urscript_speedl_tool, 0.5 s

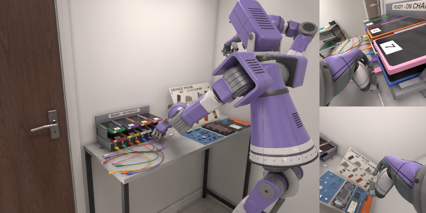R 432 97 1486, 0 100 0, -63 0 77, 11, tips 17 28 106, 17 66 108, 6 43 74, -10 40 66. L -3 561 1313, -22 94 27, 74 -2 67, 17, tips 17 -24 107, 17 -69 108, 6 -44 74, -10 -40 66. Base. Camera 1428, 0 27 96, 100 -1 0

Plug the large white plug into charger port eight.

speedl(in_tool([0.000, 0.000, 0.000, 0.00, 0.00, 0.00]), a=5) # right
rq_move(224) # right
set_thumb([0.000, 0.000, 0.000]) # right
set_index([0.000, 0.000, 0.000]) # right
set_middle([0.000, 0.000, 0.000]) # right
set_ring([0.000, 0.000, 0.000]) # right
speedl(in_tool([-0.015, 0.100, -0.033, -0.21, -0.03, 0.55]), a=5) # left
rq_move(174) # left
set_thumb([-0.002, 0.007, 0.000]) # left
set_index([0.000, -0.007, 0.000]) # left
set_middle([0.000, 0.000, 0.000]) # left
set_ring([0.000, 0.000, 0.000]) # left
set_base([0.000, 0.000, 0.000])
